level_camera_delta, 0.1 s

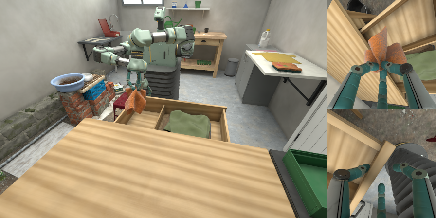R -150 561 971, 0 100 -2, 24 2 97, 59, tips 0 -37 147, 33 19 147, -33 19 147. L -142 357 710, -8 95 -30, 23 31 92, 7, tips 0 8 144, 5 -11 144, -14 -3 146. Base. Camera 1358, 0 57 82, 100 -1 0

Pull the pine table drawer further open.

R500499502502499500485t500519495i500500500m500500500 L500502500500500500526t500474481i471525470m537517468 B500500500
